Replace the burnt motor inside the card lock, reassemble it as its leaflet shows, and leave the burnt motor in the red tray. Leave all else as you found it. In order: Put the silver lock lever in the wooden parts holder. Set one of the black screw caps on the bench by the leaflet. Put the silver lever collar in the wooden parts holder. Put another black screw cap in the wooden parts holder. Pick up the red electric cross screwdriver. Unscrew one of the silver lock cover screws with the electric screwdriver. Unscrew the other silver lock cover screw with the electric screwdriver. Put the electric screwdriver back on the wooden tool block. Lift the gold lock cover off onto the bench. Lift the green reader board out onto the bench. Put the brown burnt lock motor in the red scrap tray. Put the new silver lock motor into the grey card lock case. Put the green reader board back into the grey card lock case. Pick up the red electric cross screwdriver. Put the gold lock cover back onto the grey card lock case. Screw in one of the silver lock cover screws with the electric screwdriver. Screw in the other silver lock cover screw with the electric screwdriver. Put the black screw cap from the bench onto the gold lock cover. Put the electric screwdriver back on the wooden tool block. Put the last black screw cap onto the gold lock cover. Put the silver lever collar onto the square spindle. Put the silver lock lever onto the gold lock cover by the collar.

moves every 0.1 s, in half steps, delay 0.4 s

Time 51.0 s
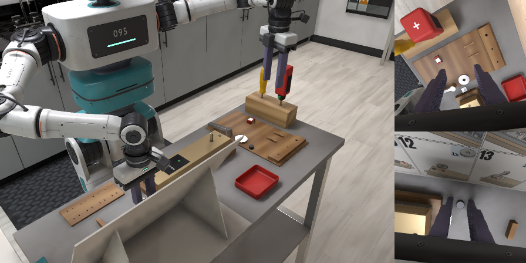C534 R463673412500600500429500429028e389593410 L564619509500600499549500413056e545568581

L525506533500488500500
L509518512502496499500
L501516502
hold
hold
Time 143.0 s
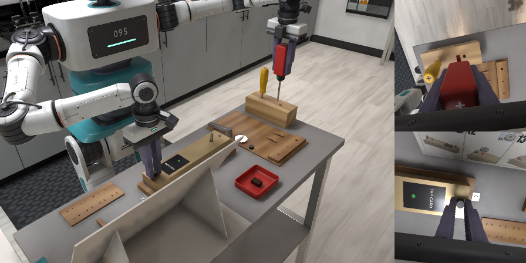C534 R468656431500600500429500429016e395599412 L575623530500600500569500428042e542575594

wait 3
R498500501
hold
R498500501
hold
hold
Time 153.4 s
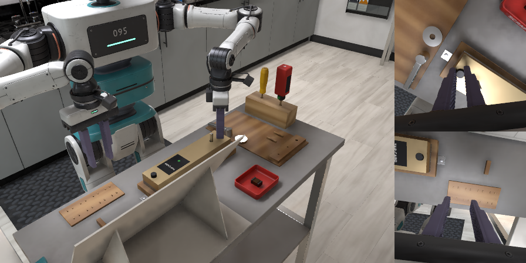C534 R434639425500600500429500429040e363588410 L517658481501600499495499400016e546583550

L500500500501500502500
hold
hold
L500498500500500500515
L500498500500500500512
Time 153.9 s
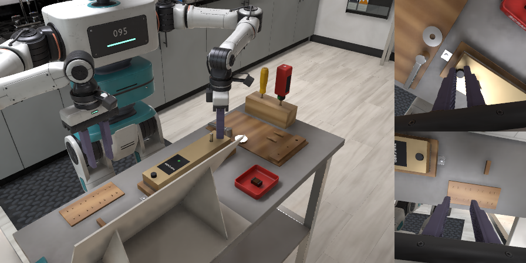C534 R435639425500600500429500429040e363588410 L517658481500600500495500400016e546583550

hold
R500500500
L500498500
L500488500
L505476502
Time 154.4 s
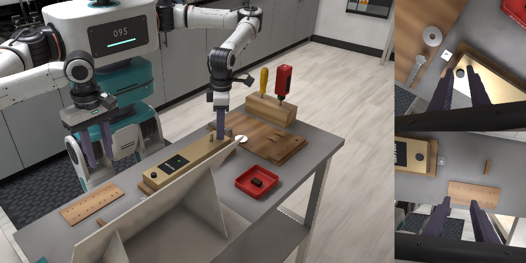C534 R435639425500600500429500429040e363588410 L517658481500600500495500400031e546583550

L523478515
L545490528500500500527
L567510541
L578530548
L567548541
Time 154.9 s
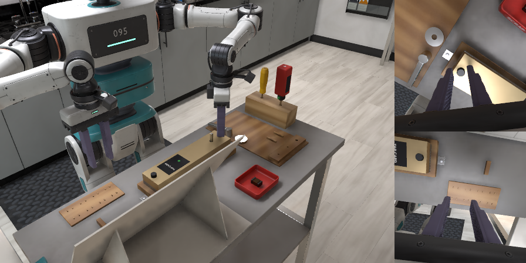C534 R435639425500600500429500429040e363588410 L519654482500600500495500400028e547581552

L545554528
L522548513
L508534503
L502518499
hold
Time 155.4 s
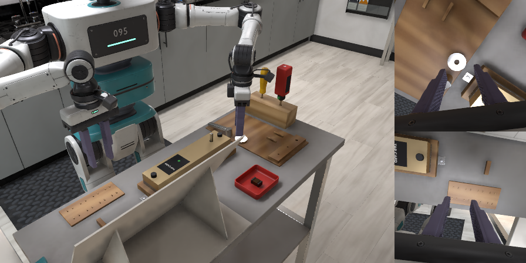C534 R435639425500600500429500429040e363588410 L536663492499600500495500400055e548585566

hold
hold
L500508500
L499516498
L497518499
L498516501e500500494
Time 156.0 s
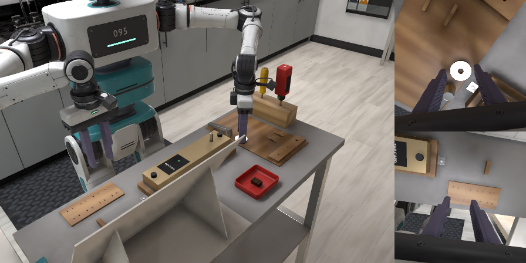C534 R435639425500600500429500429040e363588410 L537668493500600500495500400055e547587566

L500510500
hold
hold
L500500500500500500460
L500502500500500500460
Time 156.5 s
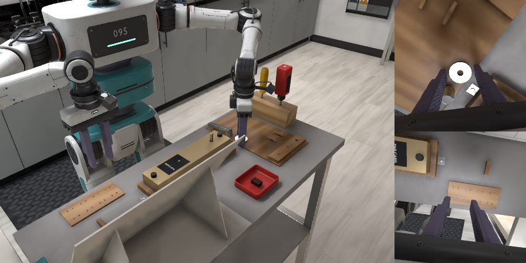C534 R435639425500600500429500429040e363588410 L537671493500600500495500400055e547588565

L500502500500500500460
hold
L500500500500500500460
L500500500500500500490
L500500500500500500490
L500500500500500500490
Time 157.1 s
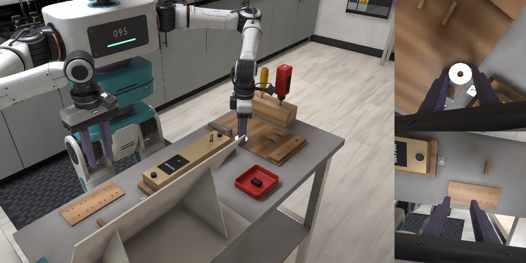C534 R435639425500600500429500429040e363588410 L537672492500600500495500400043e547588565

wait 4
L500486500
L497468499
L488442492
L477422483
L456422468
L436434456
L422450446
L418462441e487474421
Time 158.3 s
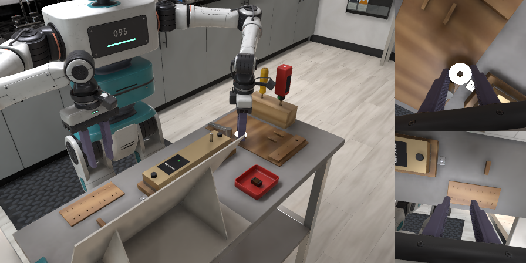C534 R435639425500600500429500429040e363588410 L535662491500600500495500400043e548584564

L425476447e485482427
L439488457e483490438
L465508475e488500462
L488520490e495510487
Re500494500 L497514499e499508498
